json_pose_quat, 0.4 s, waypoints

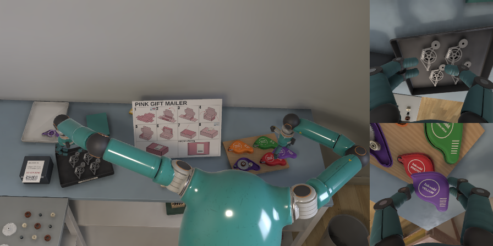R 458 -182 82, 2 -3 -100, 89 -46 3, 66, tips 0 -42 145, 12 39 146, -12 44 147. L 223 781 67, 1 -1 -100, 36 -93 1, 46, tips 0 32 129, 12 -31 130, -12 -31 131. Base. Camera -694 84 1652, 61 11 -79, 22 -98 3
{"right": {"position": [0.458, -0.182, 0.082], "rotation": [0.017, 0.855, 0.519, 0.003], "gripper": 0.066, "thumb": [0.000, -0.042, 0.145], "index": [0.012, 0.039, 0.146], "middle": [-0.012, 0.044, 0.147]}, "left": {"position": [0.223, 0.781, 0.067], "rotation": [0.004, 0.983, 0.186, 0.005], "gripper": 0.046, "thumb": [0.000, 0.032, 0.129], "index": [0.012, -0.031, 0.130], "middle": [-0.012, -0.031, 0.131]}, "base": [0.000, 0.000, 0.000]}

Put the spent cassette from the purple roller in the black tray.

{"right": {"gripper": 0.051, "thumb": [0.000, -0.029, 0.144], "index": [0.012, 0.028, 0.145], "middle": [-0.012, 0.035, 0.146]}, "left": {"position": [0.252, 0.765, 0.069], "rotation": [0.008, 0.852, 0.524, 0.004], "thumb": [0.000, 0.032, 0.130]}}
